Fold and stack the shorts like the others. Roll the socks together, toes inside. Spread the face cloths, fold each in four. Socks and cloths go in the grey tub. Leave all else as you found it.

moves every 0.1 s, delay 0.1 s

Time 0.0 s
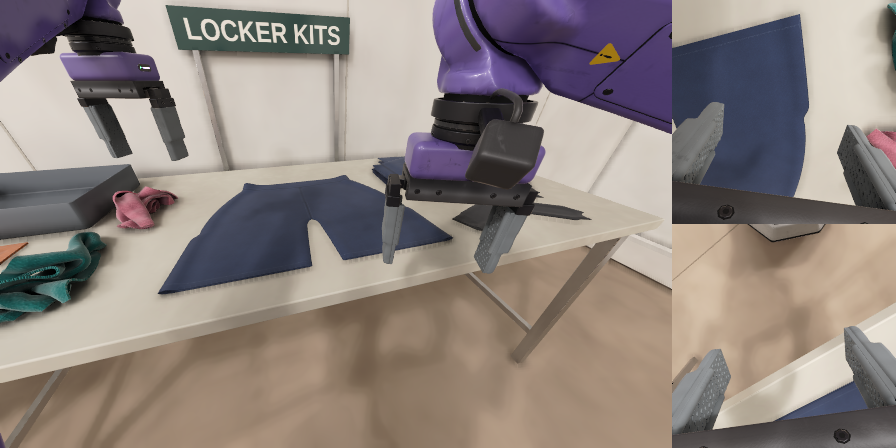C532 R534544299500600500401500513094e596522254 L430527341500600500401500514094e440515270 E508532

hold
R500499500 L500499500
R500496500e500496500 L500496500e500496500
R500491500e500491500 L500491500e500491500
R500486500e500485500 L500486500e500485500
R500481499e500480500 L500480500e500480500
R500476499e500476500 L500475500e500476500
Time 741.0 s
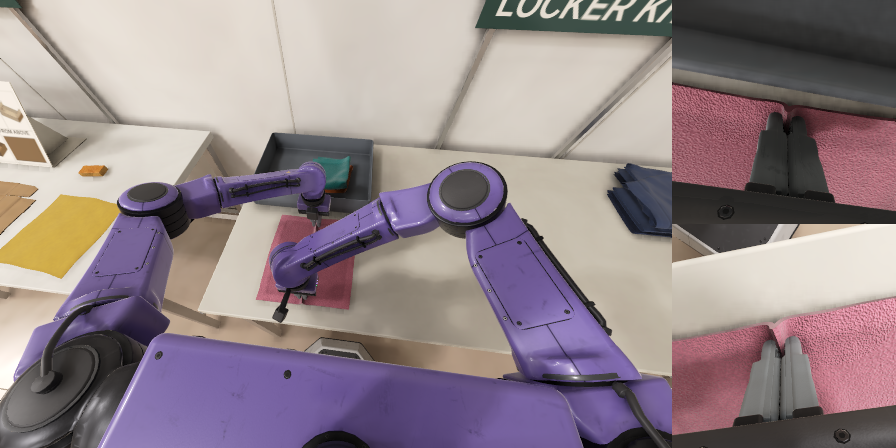C557 R482665295500600500401500511005e552565301 L489665356500600500599500489005e422587312 E507557

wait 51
R500500501 L499501500
R500498501 L499498500
R500493501 L499494500
R500488500 L499488500
R500482500e506490500 L500483500
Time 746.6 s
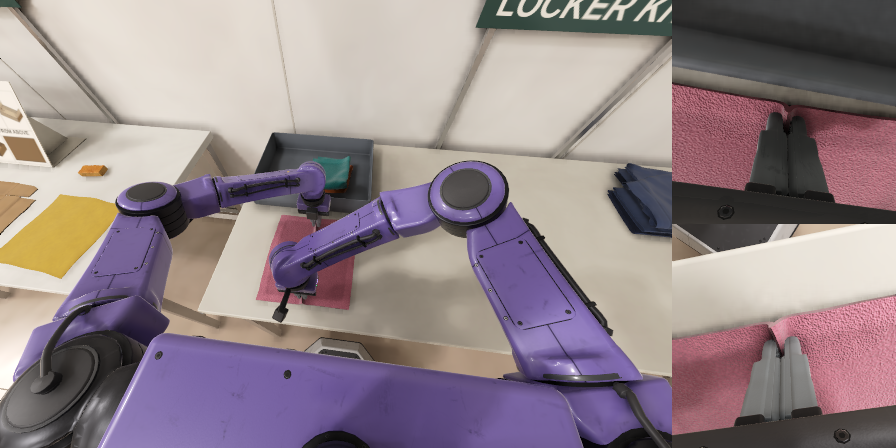C557 R482664295500600500401500511004e553563300 L489664355500600500599500489005e421585311 E507557

R500478499500500501500e507489500 L499478500500500501500
R496472499500500502500e509487500 L496472500500500502500e496488501
R492466499501500504500e508483498 L492465500500500504500e495483500
R485458500501500505500e506480497 L486458499500500505500e490479499
R481453498500500505500e504479496 L481453499501500506500e488474497
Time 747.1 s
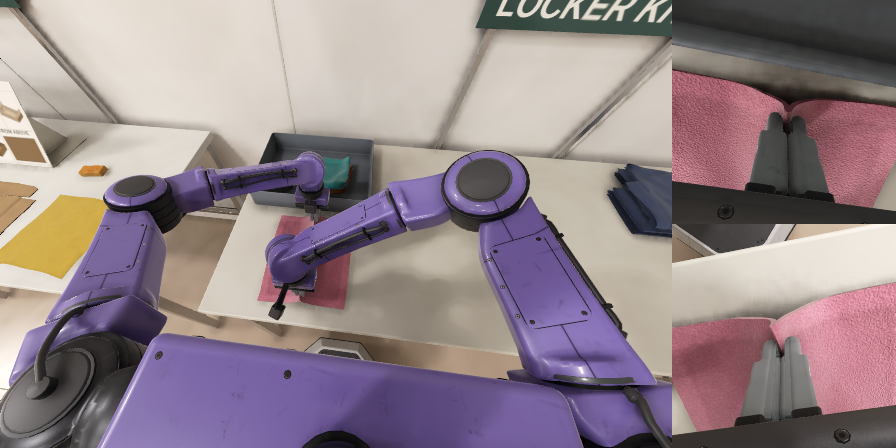C557 R480653295497600500401497511004e556557300 L487654355498600500599502489005e419580311 E507557

R478452498500500505500e501480495 L477452498501500506500e486473496
R476454498500500505500e499482495 L476454498500500506500e486474495
R474457499501500506500e496485495 L474456498500500506500e486476494
R472459499501500506500e494487495 L473459499500500507500
R474465499501500507500e495490496 L475464499500500507500
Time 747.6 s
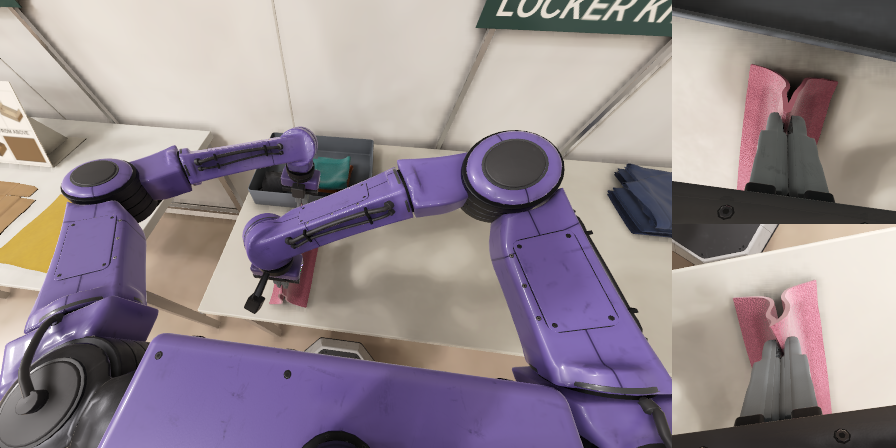C557 R471635294490599501401489511004e555550298 L478635355490599502599510489005e413569309 E507557

R478472498501500506500e496493497 L478471499500500507500
R486483498500500505500 L486482499
hold
hold
hold
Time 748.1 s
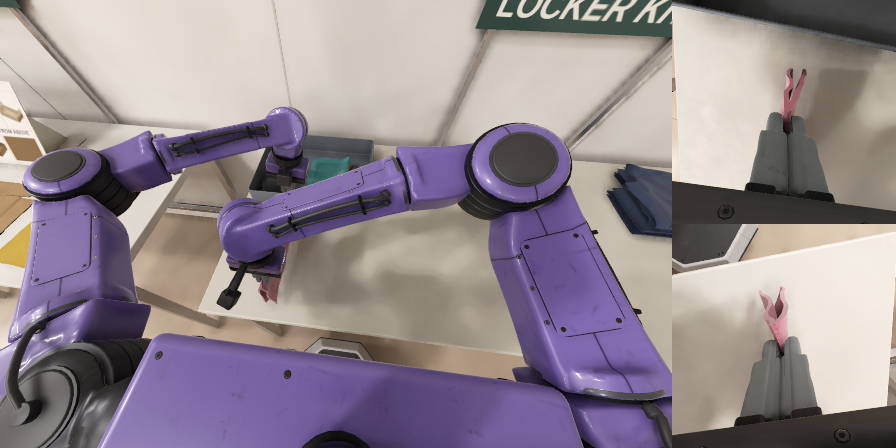C557 R464626294483599502402483511004e554548297 L471626355483599502598517489005e411565307 E507557

hold
R500500500
hold
hold
hold
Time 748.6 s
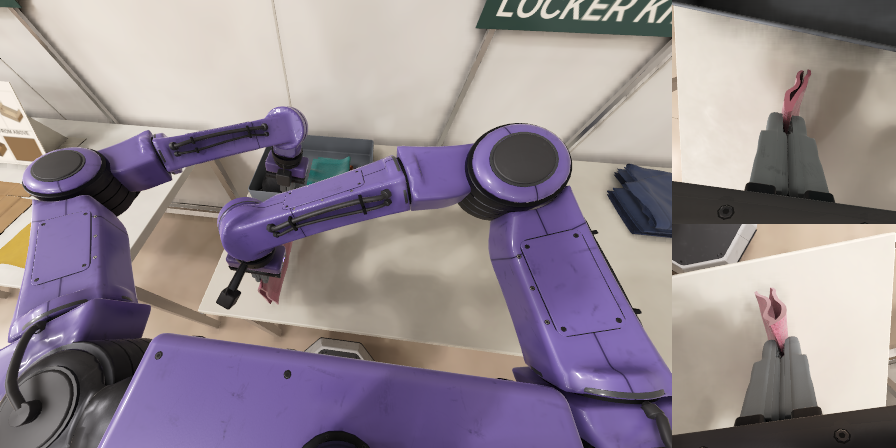C557 R464626294483599501402483511004e554548297 L471626355483599502598517489005e411565307 E507557

hold
hold
hold
hold
hold
